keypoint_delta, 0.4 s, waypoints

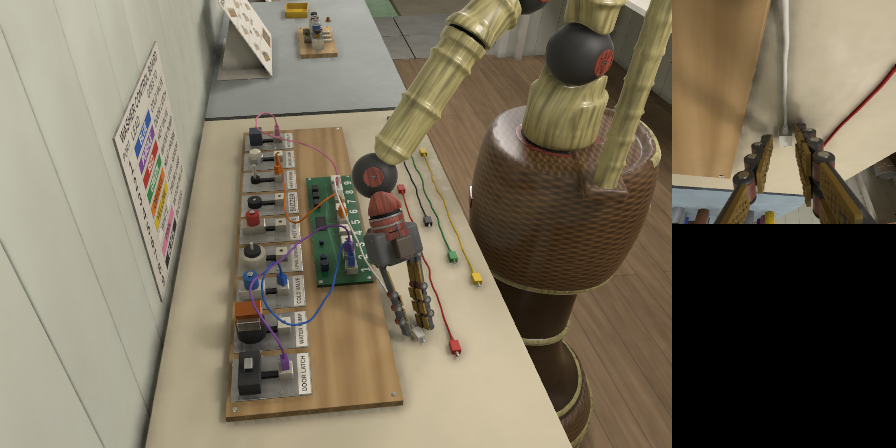R 133 778 698, 26 82 -51, 89 0 45, 27. Base. Camera 807, -1 62 79, 100 1 0

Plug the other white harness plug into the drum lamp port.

R499502502500500501500500501 B500500500
